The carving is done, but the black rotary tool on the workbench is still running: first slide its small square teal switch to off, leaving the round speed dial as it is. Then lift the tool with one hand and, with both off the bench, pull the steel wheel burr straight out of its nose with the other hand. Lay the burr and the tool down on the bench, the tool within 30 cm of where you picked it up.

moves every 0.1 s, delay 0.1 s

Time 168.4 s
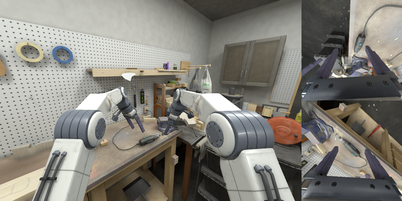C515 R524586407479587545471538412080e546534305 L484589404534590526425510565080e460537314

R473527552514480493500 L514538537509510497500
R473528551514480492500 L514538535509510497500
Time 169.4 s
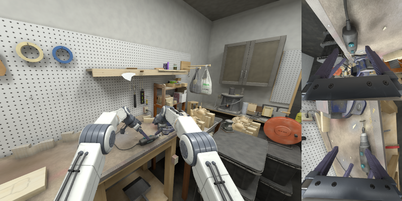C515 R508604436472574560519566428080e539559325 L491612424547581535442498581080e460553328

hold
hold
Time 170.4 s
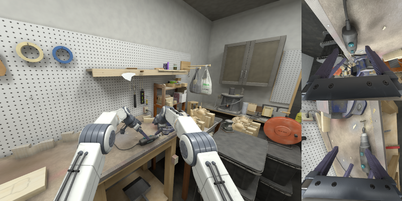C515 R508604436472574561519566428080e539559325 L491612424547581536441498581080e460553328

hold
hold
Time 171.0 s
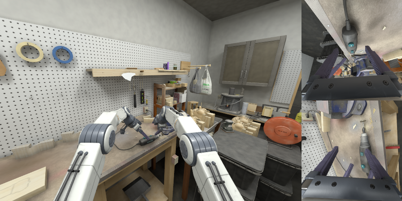C515 R508604436472574561519566428080e539559325 L491612424547581536441498581080e460553328

hold
hold
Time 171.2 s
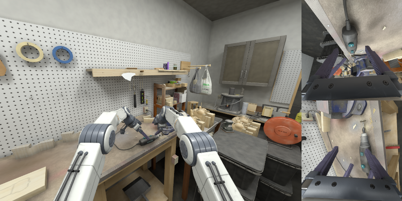C515 R508604436472574561519566428080e539559325 L491612424547581536441498581080e460553328

hold
hold
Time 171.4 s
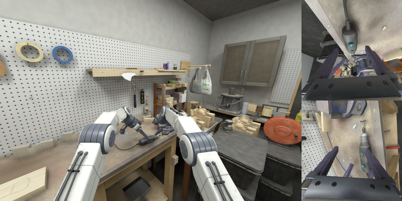C515 R508604436472574561519566428080e539559325 L491612424547581536441498581080e460553328

hold
hold
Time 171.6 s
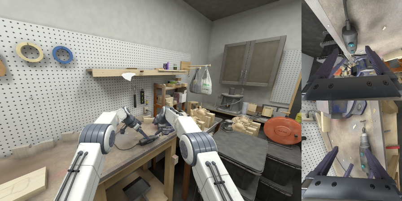C515 R508604436472574561519566428080e539559325 L491612424547581536441498581080e460553328

hold
hold
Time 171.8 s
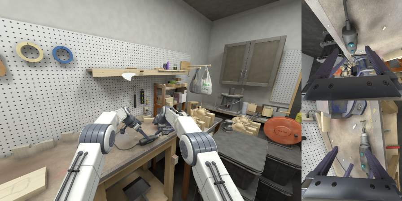C515 R508604436472574561519566428080e539559325 L491612424547581536441498581080e460553328

hold
hold
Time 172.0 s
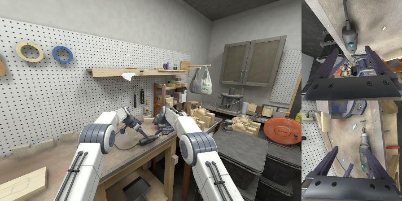C515 R508604436472574561519566428080e539559325 L491612424547581536441498581080e460553328

hold
hold
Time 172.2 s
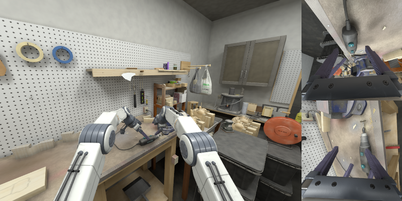C515 R508604436472574561519566428080e539559325 L491612424547581536441498581080e460553328

hold
hold
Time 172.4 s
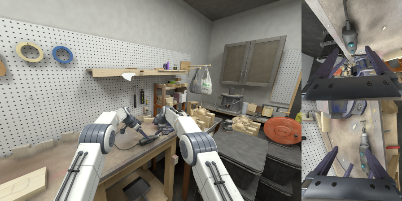C515 R508604436472574561519566428080e539559325 L491612424547581536441498581080e460553328

hold
hold
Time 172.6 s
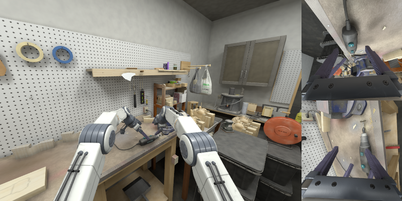C515 R508604436472574561519566428080e539559325 L491612424547581536441498581080e460553328

hold
hold
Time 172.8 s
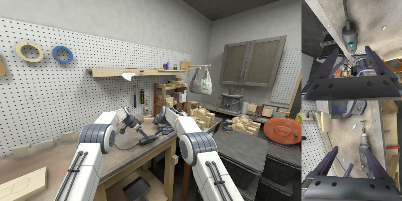C515 R508604436472574561519566428080e539559325 L491612424547581536441498581080e460553328

hold
hold
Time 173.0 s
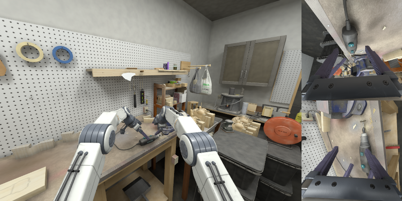C515 R508604436472574561519566428080e539559325 L491612424547581536441498581080e460553328

hold
hold
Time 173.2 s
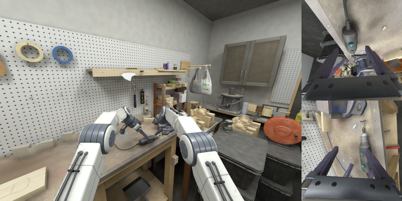C515 R508604436472574561519566428080e539559325 L491612424547581536441498581080e460553328

hold
hold
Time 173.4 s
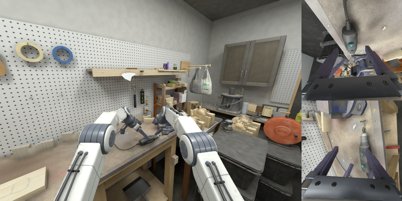C515 R508604436472574561519566428080e539559325 L491612424547581536441498581080e460553328

hold
hold
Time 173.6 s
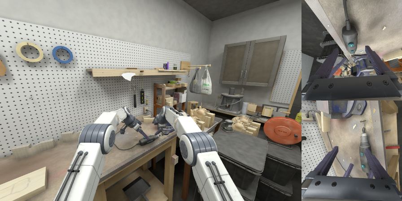C515 R508604436472574561519566428080e539559325 L491612424547581536441498581080e460553328

hold
hold
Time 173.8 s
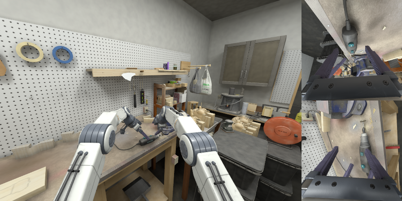C515 R508604436472574561519566428080e539559325 L491612424547581536441498581080e460553328

hold
hold
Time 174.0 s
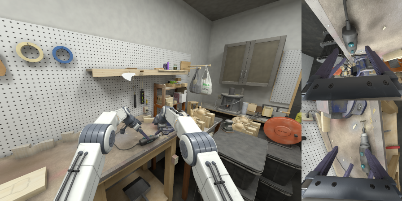C515 R508604436472574561519566428080e539559325 L491612424547581536441498581080e460553328

hold
hold
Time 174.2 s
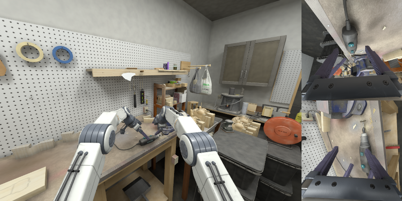C515 R508604436472574561519566428080e539559325 L491612424547581536441498581080e460553328

hold
R499505501501496497460 L507509504
